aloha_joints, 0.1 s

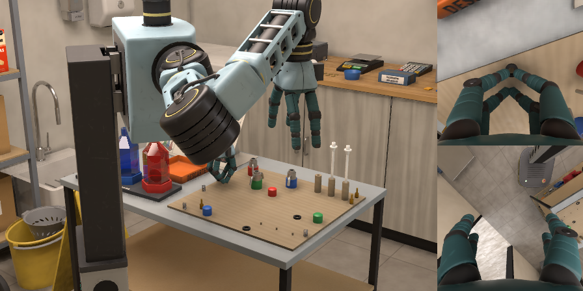R joints 108 104 -70 142 -62 115 134, 242 -340 484, 0 0 -100, 0 100 0, 112, tips 19 -66 131, 19 66 131, -19 66 131, -19 -66 131. L joints 10 11 48 70 0 -85 148, 331 535 35, 0 0 -100, 96 29 0, 5, tips 18 13 129, 19 -8 129, -19 -7 131, -19 5 131. Torso joints 859. Base. Camera -156 -1362 839, 23 92 -33, 97 -25 -1
[0.166, 0.196, 0.833, 1.228, 0.008, -1.485, 2.584, 0.04, 0.018, 0.013, 0.129, 0.019, -0.008, 0.129, -0.019, -0.007, 0.131, -0.019, 0.005, 0.131, 1.876, 1.814, -1.227, 2.482, -1.080, 2.008, 2.337, 1.00, 0.019, -0.066, 0.131, 0.019, 0.066, 0.131, -0.019, 0.066, 0.131, -0.019, -0.066, 0.131, 0.859, 0.000, 0.000, 0.000]

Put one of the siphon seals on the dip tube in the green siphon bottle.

[0.162, 0.195, 0.835, 1.243, 0.010, -1.497, 2.581, 0.00, 0.018, 0.011, 0.129, 0.019, -0.005, 0.128, -0.019, 0.002, 0.127, -0.019, -0.005, 0.127, 1.876, 1.815, -1.227, 2.482, -1.080, 2.008, 2.336, 1.00, 0.019, -0.066, 0.131, 0.019, 0.066, 0.131, -0.019, 0.066, 0.131, -0.019, -0.066, 0.131, 0.859, 0.000, 0.000, 0.000]
